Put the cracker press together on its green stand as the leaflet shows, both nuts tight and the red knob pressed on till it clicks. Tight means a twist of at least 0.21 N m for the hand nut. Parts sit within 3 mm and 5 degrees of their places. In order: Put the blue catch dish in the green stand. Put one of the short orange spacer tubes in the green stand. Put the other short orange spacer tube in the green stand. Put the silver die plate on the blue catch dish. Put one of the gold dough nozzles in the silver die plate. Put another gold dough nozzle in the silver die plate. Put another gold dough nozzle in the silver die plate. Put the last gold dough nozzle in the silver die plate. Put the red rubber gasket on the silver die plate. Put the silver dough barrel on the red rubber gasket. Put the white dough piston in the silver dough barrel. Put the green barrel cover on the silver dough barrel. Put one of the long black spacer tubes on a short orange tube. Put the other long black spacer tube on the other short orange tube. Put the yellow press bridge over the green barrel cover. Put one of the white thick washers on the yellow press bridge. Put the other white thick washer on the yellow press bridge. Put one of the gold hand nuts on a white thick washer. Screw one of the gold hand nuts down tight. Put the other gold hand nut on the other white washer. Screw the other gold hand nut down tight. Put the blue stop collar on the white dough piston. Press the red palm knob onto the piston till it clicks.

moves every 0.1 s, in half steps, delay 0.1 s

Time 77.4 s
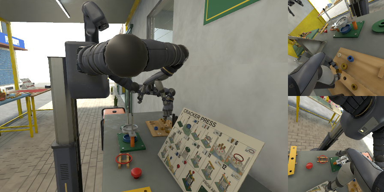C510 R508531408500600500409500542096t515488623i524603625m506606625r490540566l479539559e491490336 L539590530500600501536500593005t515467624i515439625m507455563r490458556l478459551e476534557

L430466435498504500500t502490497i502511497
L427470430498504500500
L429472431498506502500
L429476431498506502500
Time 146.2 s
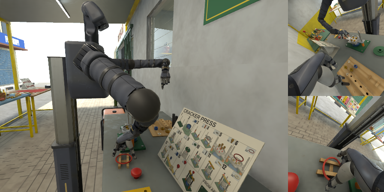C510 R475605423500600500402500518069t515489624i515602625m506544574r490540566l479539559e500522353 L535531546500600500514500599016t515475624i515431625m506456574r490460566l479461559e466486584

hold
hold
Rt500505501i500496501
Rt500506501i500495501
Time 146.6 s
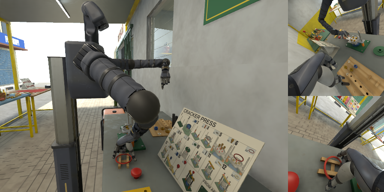C510 R475607423500600500402500518069t515489624i515602625m506544574r490540566l479539559e500523353 L535531546500600500514500599016t515475624i515431625m506456574r490460566l479461559e466486584

Rt500506501i500496500
Ri500500499
Ri500505498
Rt500501501i500504499
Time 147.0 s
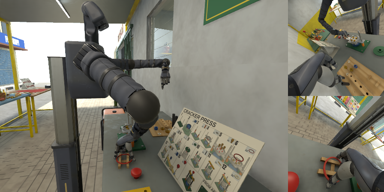C510 R475607423500600500402500518060t515495624i515594627m506544574r490540566l479539559e500523353 L535531546500600500514500599016t515475624i515431625m506456574r490460566l479461559e466486584

Rt500505501i500499500m500500497r500500497l500500498
Rt500506501i500497500
Rm500500497r500500497l501500497
Rt500506501m500500497r500500497l501501497
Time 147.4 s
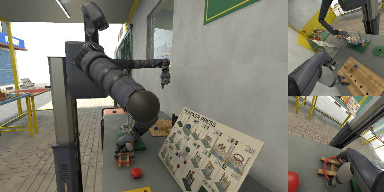C510 R475607423500600500402500518057t515496625i516593627m506544572r490540564l479539558e500523353 L535531546500600500514500599016t515475624i515431625m506456574r490460566l479461559e466486584

Rm500500497r500500497
Rm500500497r500500497l500500498
Rm500500497r500500497l500500498
hold
Rm500500497r500501497l500501498
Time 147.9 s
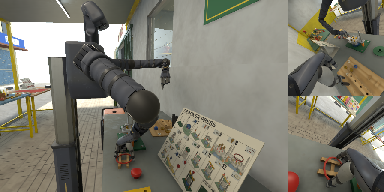C510 R475607423500600500402500518057t515497625i516593627m506544567r490540560l479540554e500523353 L535531546500600500514500599016t515475624i515431625m506456574r490460566l479461559e466486584

R500496500
R500492500m500500497l500501498
R500488500
R500486500m500501498r499501499l500501499
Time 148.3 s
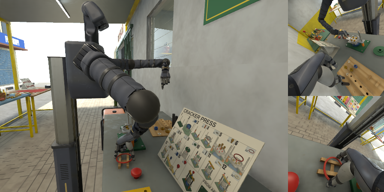C510 R475606423500600500402500518057t515497625i516593627m506544564r490541557l479541552e500522353 L535531546500600500514500599016t515475624i515431625m506456574r490460566l479461559e466486584

R500482500
R500482500
R500488500r500502499
hold
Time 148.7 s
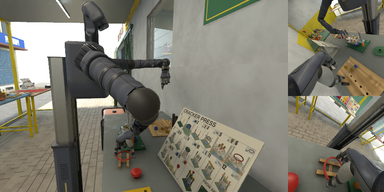C510 R475603423500600501402500518058t515497625i516593627m506545563r490542557l478542551e500521352 L535531546500600500514500599016t515475624i515431625m506456574r490460566l479461559e466486584

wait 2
Rt500503501
Rt500499500i500501500
Rt500499500i500502500
Rt500499500i500503499
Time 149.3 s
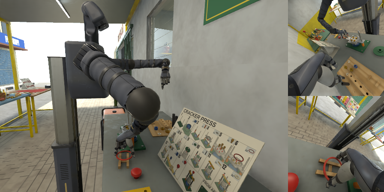C510 R475602423500600500402500518058t515495625i516592627m506545563r490543556l478542551e500520352 L535531546500600500514500599016t515475624i515431625m506456574r490460566l479461559e466486584

hold
hold
Ri500504499
Ri500505499
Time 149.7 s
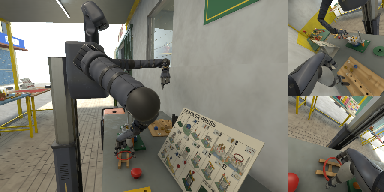C510 R475602423500600500402500518061t515493625i516592627m506545563r490543556l478542551e500520352 L535531546500600500514500599016t515475624i515431625m506456574r490460566l479461559e466486584

Ri500506499
Ri500504499
Rt500498499i500504499m500499505r500498504l500500502
Rt500497499i500505498m500498507r500499504l500499503
